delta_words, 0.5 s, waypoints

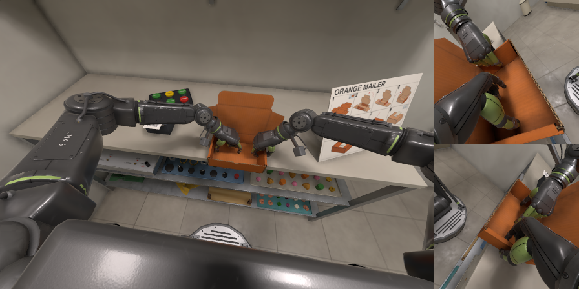R 188 525 329, 12 99 0, -98 12 15, 9, tips 15 30 124, 16 62 123, 6 46 60, -10 43 56, -22 42 51. L 52 537 363, 1 100 0, -100 1 7, 56, tips 14 3 124, 15 -93 125, 6 -44 73, -10 -41 65, -22 -39 59. Base. Head 8 54. Camera 1413, 0 80 59, 100 0 0

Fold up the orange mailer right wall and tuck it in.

R right 2 down 14 near 3 tipnear 1 close 9t501509498i500499500m500499503r500499501l500500500 L left 3 down 16 near 1 tipleft 1 close 3t500496501i500499500m500500499r500500500l500500500 B500500500
